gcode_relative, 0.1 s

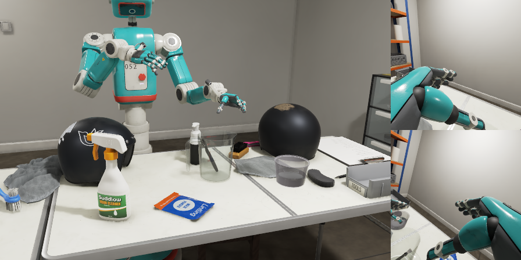R 439 31 354, 20 69 -69, 87 20 44, 63, tips 10 -8 81, 14 69 82, 3 70 83, -8 70 80, -19 69 68. L 510 239 228, 80 -41 -44, -55 -79 -26, 63, tips 10 8 81, 14 -69 82, 3 -70 83, -9 -70 80, -18 -68 68. Camera 1495 -176 468, -92 28 -28, 29 96 0

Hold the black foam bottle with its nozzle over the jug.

T1 G91 G1 X2.3 Y5.3 Z-0.4 A-0.9 B-1.0 C1.0 S63.4
T2 G91 G1 X-10.5 Y7.4 Z-6.4 A-1.1 B-3.5 C1.9 S63.4
